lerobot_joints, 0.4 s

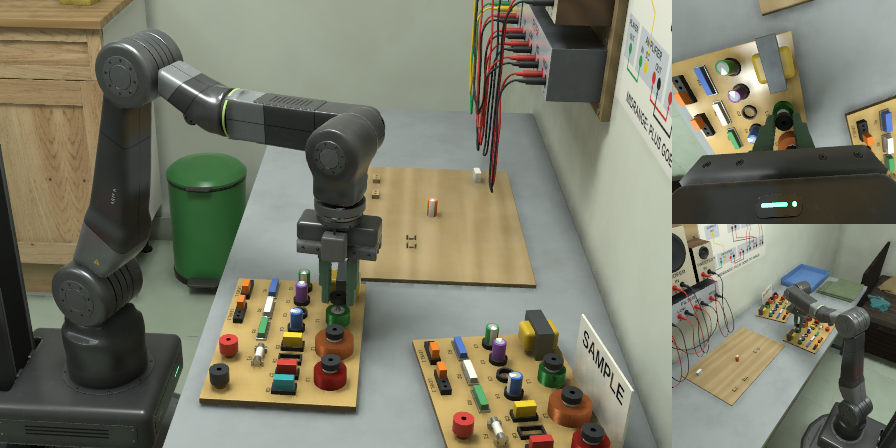R joints 21 25 64 0 92 -103, 500 -240 59, 0 0 -100, 99 -14 0, 24. Torso joints 91. Base. Camera 565 -1333 735, -6 89 -46, 100 7 1
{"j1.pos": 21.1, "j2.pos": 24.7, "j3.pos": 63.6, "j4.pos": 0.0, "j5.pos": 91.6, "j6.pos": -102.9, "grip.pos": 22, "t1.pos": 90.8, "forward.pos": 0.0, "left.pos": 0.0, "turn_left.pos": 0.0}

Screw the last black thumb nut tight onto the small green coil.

{"j1.pos": 21.2, "j2.pos": 24.7, "j3.pos": 64.5, "j4.pos": 0.0, "j5.pos": 90.8, "j6.pos": -103.0, "grip.pos": 17, "t1.pos": 90.8, "forward.pos": -0.1, "left.pos": 0.0, "turn_left.pos": 0.0}
